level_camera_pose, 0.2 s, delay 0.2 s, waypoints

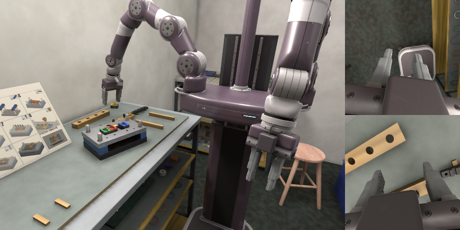R -315 348 1074, -17 97 15, 69 1 72, 70. L 216 313 403, -15 98 -16, -72 1 70, 36. Base. Camera 462, 1 36 93, 100 -3 0
R421587518483597515569501572070 L554578351485598484428501570036 B500500500

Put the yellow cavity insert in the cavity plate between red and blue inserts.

R414593545494598521596500527070 L554578351485598484429500570036 B500499500
